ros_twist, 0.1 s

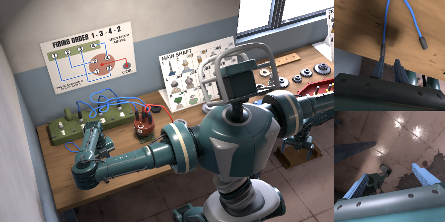R 137 -431 695, 0 0 -100, -70 -71 0, 110. L 319 447 840, -14 -6 -99, 17 -98 3, 26. Base. Camera -785 543 2211, 67 -24 -70, -37 -93 -3

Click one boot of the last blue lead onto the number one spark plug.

right_twist: {linear: {x: 0.000, y: 0.000, z: 0.000}, angular: {x: 0.00, y: 0.00, z: 0.00}}
right_gripper: {position: 0.110}
left_twist: {linear: {x: -0.024, y: 0.043, z: -0.017}, angular: {x: 0.03, y: 0.24, z: 0.10}}
left_gripper: {position: 0.026}
cmd_vel: {linear: {x: 0.000, y: 0.000}, angular: {z: 0.00}}
